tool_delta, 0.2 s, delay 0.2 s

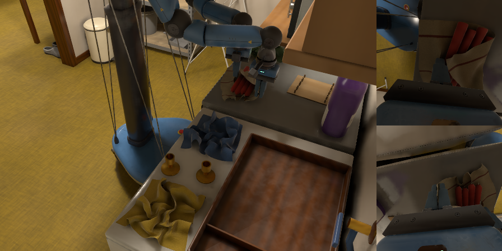R 269 696 954, 0 100 0, -89 0 46, 7. L 205 728 1142, 0 100 1, 93 0 -37, 0. Base. Camera 1610, 0 67 74, 100 0 0

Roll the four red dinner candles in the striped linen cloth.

R504482515500500500497 L498499494 B500500500
